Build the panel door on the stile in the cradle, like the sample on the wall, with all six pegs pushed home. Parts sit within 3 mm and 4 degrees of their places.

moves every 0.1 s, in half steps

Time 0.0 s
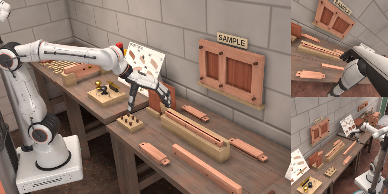C526 R487671574500600501597500524136t521485675i530648677m506649678r482650673l460647646e353598570

hold
R500496500
R500486500e500486500
R498472499e500472500
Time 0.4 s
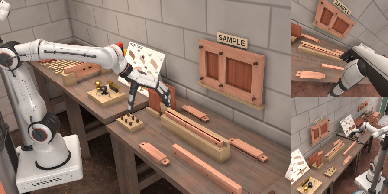C526 R487670574500600501597500524136t521485675i530648677m506649678r482650673l460647646e353597570

R498460499e500462500
R498452499e500460500
R500448500e500458500
R500454500e500458500
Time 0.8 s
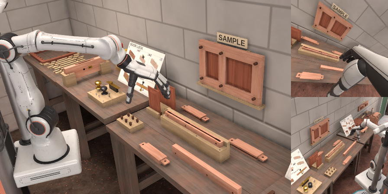C526 R487658574500600501597500524136t521485675i530648677m506649678r482650673l460647646e353589570

R500458500e500458500
R498460499e500458500
R498460499e500458500
R501456498e500458500
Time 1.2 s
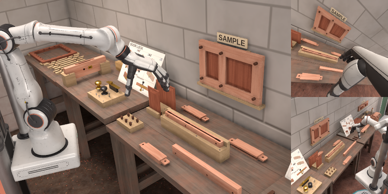C526 R487649574500600501597500524136t521485675i530648677m506649678r482650673l460647646e353579570

R501456498e500458500
R500456500e500458500
R498460499e500460500
R498462499e500460500
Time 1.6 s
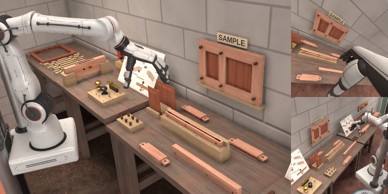C526 R487641574500600501597500524136t521485675i530648677m506649678r482650673l460647646e353570570

R498460499e500458500
R500464500e500458500
R500472500e500462500
Re500478500
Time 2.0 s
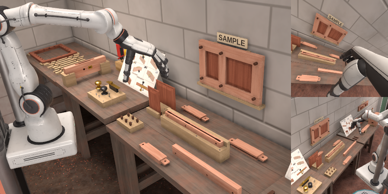C526 R487634574500600501597500524136t521485675i530648677m506649678r482650673l460647646e353562570

hold
hold
hold
hold
hold
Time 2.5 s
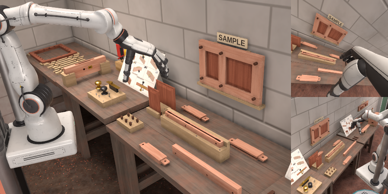C526 R487634574500600501597500524136t521485675i530648677m506649678r482650673l460647646e353561570

B504495500
B511484500
B519471500
B526461500
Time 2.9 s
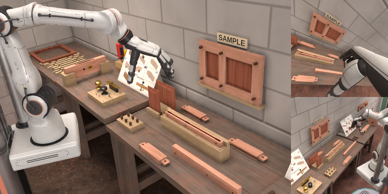C526 R494633567500600500597500524136t521484675i530648677m506649678r482650673l460647646e359561565

B530454499
B531453499
B530456500
B524465500
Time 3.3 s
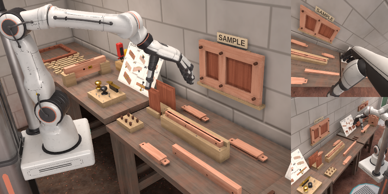C526 R510634552500600501597500524136t521484675i530648677m506649678r482650673l460647646e376561548

B517475500
B509487500
hold
hold
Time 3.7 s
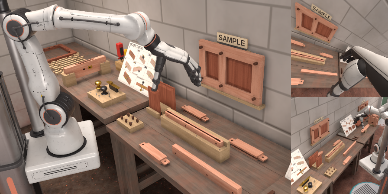C526 R516634546500600501597500524136t521484675i530648677m506649678r482650673l460647646e383561543

hold
hold
hold
hold
hold
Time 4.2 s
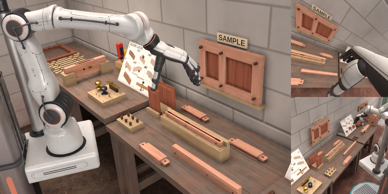C526 R516634547500600501597500524136t521484675i530648677m506649678r482650673l460647646e382561543

hold
Ri501500500r500495501
Ri502500500m501500500r500467498l502482507
Ri503500500m502500500r502419471l506440504
Rm503500500r503417436l510412472
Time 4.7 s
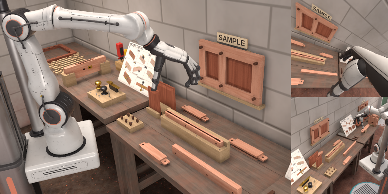C526 R516634547500600501597500524136t521484675i532648677m507649678r484586658l464604654e383561543

Rr503449428l508432436
Rr501487453l503470440
Ri501500500r501500482l501498469
Rr500501495l500502490
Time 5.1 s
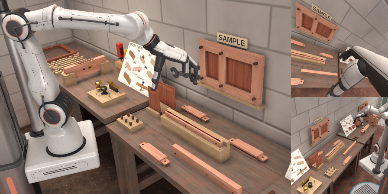C526 R516634547500600501597500524136t521484675i533648677m509649678r485557596l469554589e382561543

R500504500t500504501i500493501m500496500r500500497
R502516504498502503500t500509501i500488501m500491500l500501497
R505534507496506507500t500511501i500486500m500488500
R509558512493510512500t500513500i500489500m500488500
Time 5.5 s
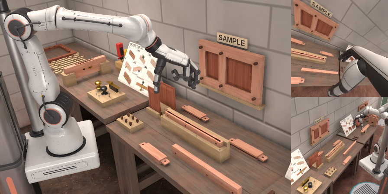C526 R517637547497600499598503522124t522493677i533636678m509641678r486557594l469555585e385561542

R510578515491514516500t500512500i500488500m500488500
R510588518489514515500t500513500i500487500m500488500
R510588518489514515500t500514500i500488500m500488500
R509590519489516515500t500513500i500488500m500488500
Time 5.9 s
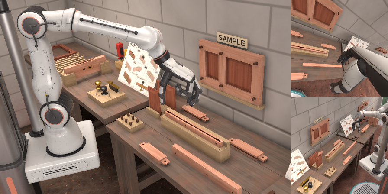C526 R518656551484599493598516511092t522509677i533620678m509625678r486557593l469555585e396560542

R509592519489516515500t500511500i500495500m500488500
R507594520488514512500t500509500i500495500m500489500
R504596521487514511500t500503500i500496500m500495500
R501598522488516509500t500502500m500496500
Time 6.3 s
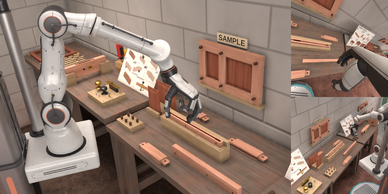C526 R519677555472595487596528497070t522521677i533612678m509612678r486557593l469555585e412561544

R501600522488516509500t500501500i500499500l501500499
R499604522488516509500t500499500i500499500m500499500
R496608523486518508500t500501500i500499500m500499500
R493612524484518507500t500507499i500495499m500496499r500501498l500500498
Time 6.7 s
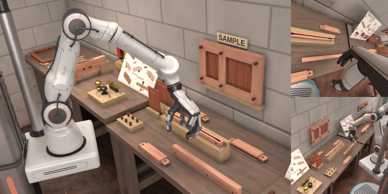C526 R518702560461590481591535479067t522521677i533610678m509610678r486557593l470555584e430567550

R491616523484518507500t500501500i501500500m501500500r500500501l501500500
R489618523484518504500t499500500i500501500m500501500r500500501l500500501
R487612522485516503500t500498501
R486584515488512500500m500501500
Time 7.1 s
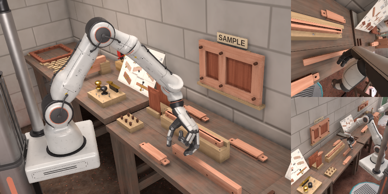C526 R516725564455586476587536465065t521523677i534610678m509610678r486557594l469555585e449580561

R490550508494508499500
R496520502l501500500
hold
hold
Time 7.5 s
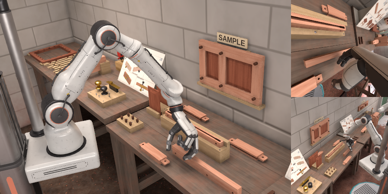C526 R515732565454585475585534461066t522523677i533610678m509610678r486557594l470555585e453584564

hold
R498498499
hold
R497496498
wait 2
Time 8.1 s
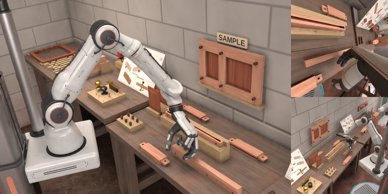C526 R515731565454586475585534461066t522523677i533610678m509610678r486557594l470555585e452584564

hold
R498494503505494499500
R494488510511484497500
R490484517517474494500
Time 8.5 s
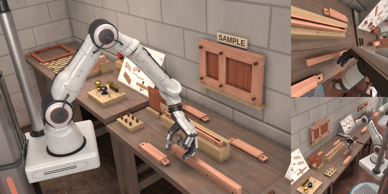C526 R515730567457587476588535467066t522523677i533610678m509610678r486557594l470555585e450582563

R489484523523466493500
R490488529527462490500
R491494534527462490500
R491498534525462489500
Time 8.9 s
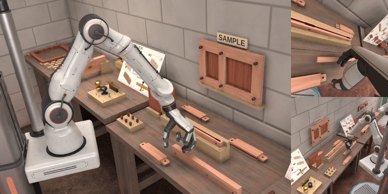C526 R513729573468593481595532498066t522523677i533610678m509610678r486557594l470555585e443575558

R491500534526464487500
R489502535525464485500
R486506536522466485500
R486508536522468485500
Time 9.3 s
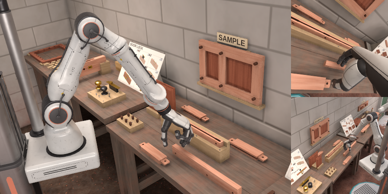C526 R512729582482598490594520529066t522523677i533610678m509610678r486557594l470555585e440573555

R486510536523468484500
R483512537523468481500
R483512537520468482500
R482514538520468482500
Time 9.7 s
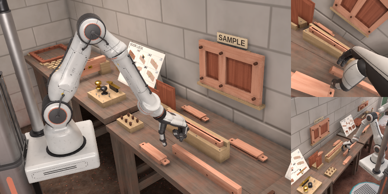C526 R511732590496600502585502553066t522523677i533610678m509610678r486557594l470555585e443574554

R479516539521470480500
R479516536519472479500
R479518536519472479500
R478518538518470478500
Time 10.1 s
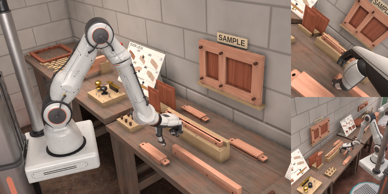C526 R507735600510598516570482569066t522523677i533610678m509610678r486557594l470555585e450580554

R476518537517472480500
R478514529515478483500
R484510519512486488500
R491504507
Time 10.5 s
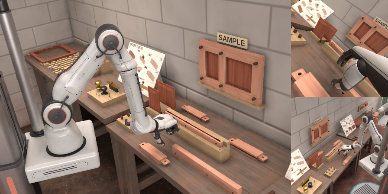C526 R504738607519594527555467577066t522523677i533610678m509610678r486557594l470555585e458586555

R496502500503498499500
R498498499
hold
hold
hold
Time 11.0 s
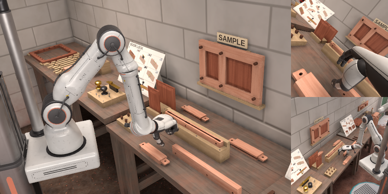C526 R503738607519594528554466577066t522523677i533610678m509610678r486557594l470555585e459587555

R500480500t500506499i500495500m500495500
R501456498t500512499i500489500m500489500
R499422497t500512500i500488500m500488500
R497402498t500503500i500499500m500499500l500500499
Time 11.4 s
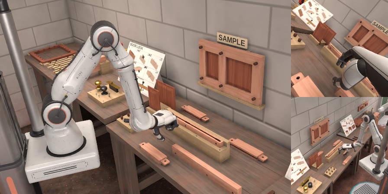C526 R504729607520594528554466577046t522533676i533600678m509601678r486557594l470555585e451580554

R497414498t500512498i500496499m500495498r500501497l500501497
R498442499t500501500i500498500m500498500r501500500l501500500
R500472500t500504499m500496499r500500499l501500500
Rt501511498i499492499m500493499r500500497l501500497
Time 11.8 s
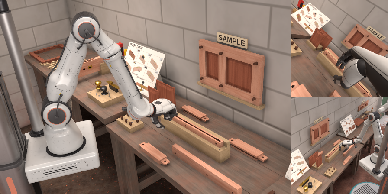C526 R503716607520594528554466577037t522539676i533598678m509598677r486557593l470556584e438571551

Rt500499500i501500500m500500501r500500501l500500501
Rt500505499i500497499m500498500r500500499l500500499
R498498499t499491502i501504501m500504501r500500503l500500502 B500501500
Rl500500501 B503507500
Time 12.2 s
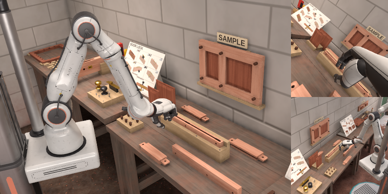C526 R504715607519594528554466577031t522542675i534595677m509595677r486557592l470556583e438571551

Rm500502501 B509519500
B516533500
B521544499
B524550499
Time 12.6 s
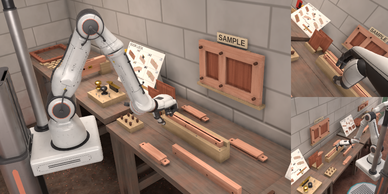C526 R506715617520594529554465577040t521536677i534597678m509597678r486557594l469556584e441571564

B525553499
B525553500
B522547500
B519538500
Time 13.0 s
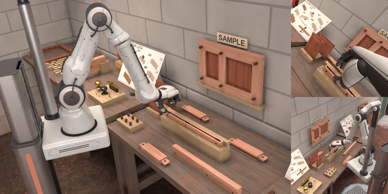C526 R512716645519594528554466577040t521536677i534597678m509597678r486557594l469556584e446571589

B513527499
B507514500
hold
hold
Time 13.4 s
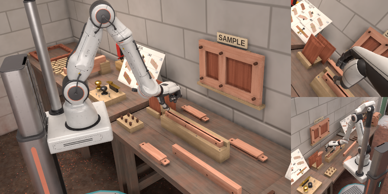C526 R513715653519594528554466577040t521536677i534597678m509597678r486557594l469556584e448571597

hold
hold
hold
hold
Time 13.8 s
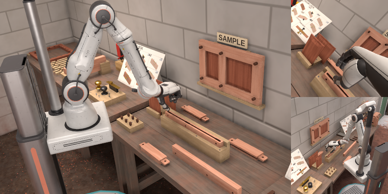C526 R513715653519594528554466577040t521536677i534597678m509597678r486557594l469556584e448571597

R502498497
R513498486496504502500t500494500i500505500m500505500
R530498473493510505500t500489500i500511500m500511500
R554494451487518506500t500488500i500512500m500512500
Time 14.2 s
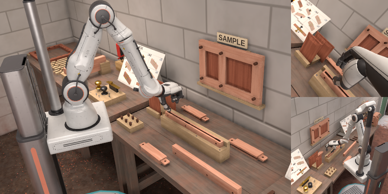C526 R515715651519595526556468576045t521533677i534600678m509600678r486557594l469556584e448571596

R574492432482526508500
R584490424479530508500
R584490424478532510500
R584488424479534508500
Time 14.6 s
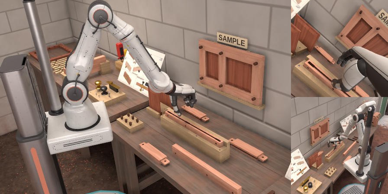C526 R531715636515598510572482567065t521523677i534610678m509610678r486557594l470556584e447570594

R584488424478534506500
R586488425476536505500
R585488427476536505500
R575490435479532504500
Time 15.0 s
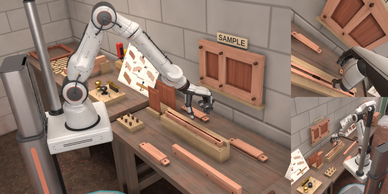C526 R551714617508599490589497545065t521523677i534610678m509610678r486557594l470556584e451573594

R569488441481532501500
R572488440482534499500
R581488436480538498500
R584496436480540495500
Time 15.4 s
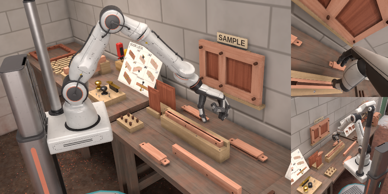C526 R564714605503598478597503525065t521523677i534610678m509610678r486557594l470556584e459578595

R584502436479542492500
R580510435478544490500
R577516436479544488500
R573526439480546486500
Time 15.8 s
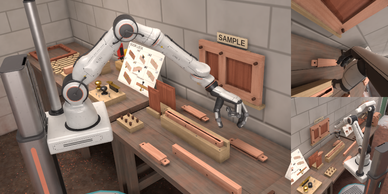C526 R581716590497594465600501492065t521523677i534610678m509610678r486557594l470556584e472590597

R568536435481546482500
R560544433480546479500
R552552431481548477500
R541558434484546477500
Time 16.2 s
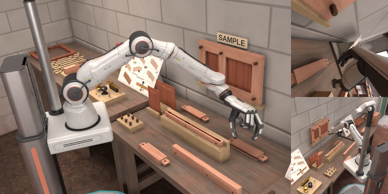C526 R597725573492589455588485454065t521523677i534610678m509610678r486557594l470556584e486612600

R529564434485544475500
R517556443485536478500
R506540462490524482500
R502520480493512489500
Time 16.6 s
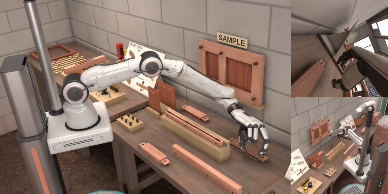C526 R601736561492586450569469434066t521523677i534610678m509610678r486557594l470556584e493634599

R500510493
hold
hold
hold
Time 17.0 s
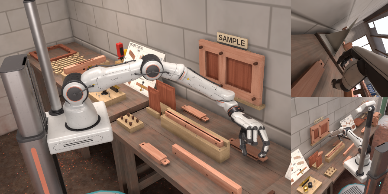C526 R602738560493586449567466434066t521523677i534610678m509610678r486557594l470556584e493636599

R501498503502494501500
R505500507503486502500
R509504512508474502500
R510508518510466503500
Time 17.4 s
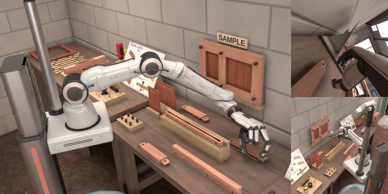C526 R603738562496586450572468438066t521523677i534610678m509610678r486557594l470556584e492632598

R511506520511462504500
R507504523513460505500
R506502522515458506500
R503500523515460506500
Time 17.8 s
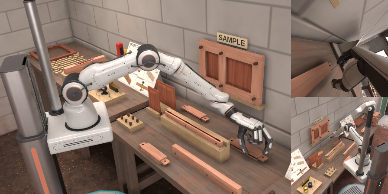C526 R606740567505590457588475459066t521523677i534610678m509610678r486557594l470556584e490622594

R501500522518460506500
R499498522518460506500
R495496520517460507500
R494494522517460507500
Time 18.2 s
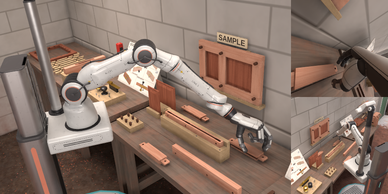C526 R607741573512595471598484489066t521523677i534610678m509610678r486557594l470556584e488614588

R492494521517460507500
R492492521516462509500
R491490523516462509500
R491488523515462511500
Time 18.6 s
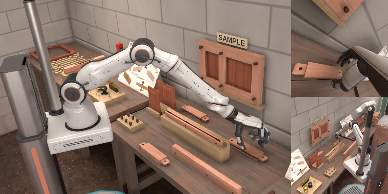C526 R605740579513598484598490517066t521523677i534610678m509610678r486557594l470556584e486612582

R489488523514462513500
R488490525514464513500
R488492525512464512500
R486496524511466513500
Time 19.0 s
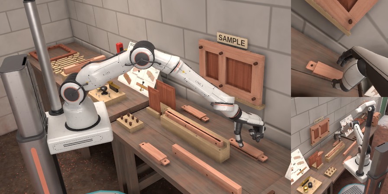C526 R603738584507600494592496540066t521523677i534610678m509610678r486557594l470556584e487614578

R485512521509470512500
R488528516508476510500
R492536509
R499534502502496501500
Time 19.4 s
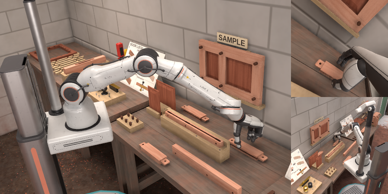C526 R600742589500600500582500557066t521523677i534610678m509610678r486557594l470556584e490622576

R500530500
R500526500
R497520501
R500512500
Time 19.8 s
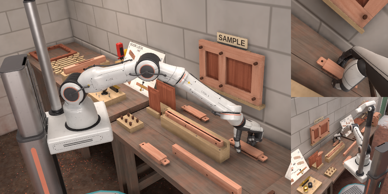C526 R600749589499600500581500558066t521523677i534610678m509610678r486557594l470556584e491626576

hold
R497500501
hold
R497498501
